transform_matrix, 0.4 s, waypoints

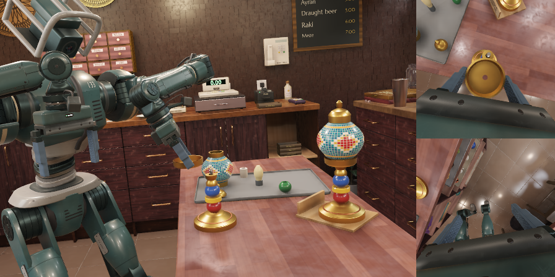R 402 -200 250, 0 0 -100, 0 -100 0, 110. L 464 102 191, 32 33 -89, 71 -70 -1, 81. Base. Camera 1161 -618 430, -64 75 -18, 77 64 -8
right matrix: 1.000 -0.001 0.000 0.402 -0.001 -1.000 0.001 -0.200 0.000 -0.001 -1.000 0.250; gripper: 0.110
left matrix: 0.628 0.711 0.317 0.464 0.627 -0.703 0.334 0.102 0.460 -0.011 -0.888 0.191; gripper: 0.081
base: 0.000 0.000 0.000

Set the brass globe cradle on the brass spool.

right matrix: 1.000 -0.001 0.000 0.402 -0.001 -1.000 0.001 -0.200 0.000 -0.001 -1.000 0.249
left matrix: 0.628 0.711 0.317 0.478 0.627 -0.704 0.335 0.117 0.461 -0.012 -0.887 0.191; gripper: 0.076
